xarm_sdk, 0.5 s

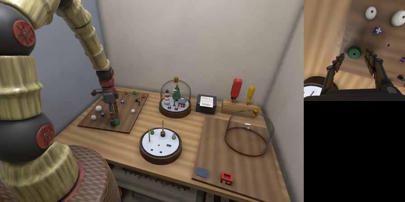R 527 65 63, -1 -1 -100, 92 38 -1, 72. Base. Camera -164 -379 668, 81 24 -54, 27 -96 -3
arm.set_servo_cartesian([527.4, 65.4, 62.7, -179.5, 0.1, 112.4])
arm.set_gripper_position(460)
base.move(0.0, 0.0, 0.0)

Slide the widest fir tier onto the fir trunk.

arm.set_servo_cartesian([527.3, 63.3, 62.4, -179.5, 0.1, 112.3])
